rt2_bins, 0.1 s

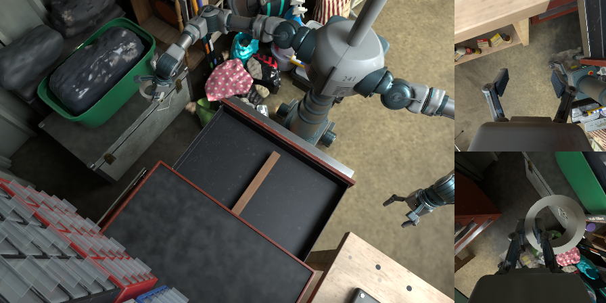R 505 -593 889, 32 -28 -90, -62 -78 2, 19. L 395 463 959, 35 -13 -93, -34 -94 0, 80. Base. Camera 878 47 2055, -28 -19 -94, -57 82 1

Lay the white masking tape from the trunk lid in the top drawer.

0 131 145 137 128 128 132 255 128 128 128 128 128 128 43 128 128 128
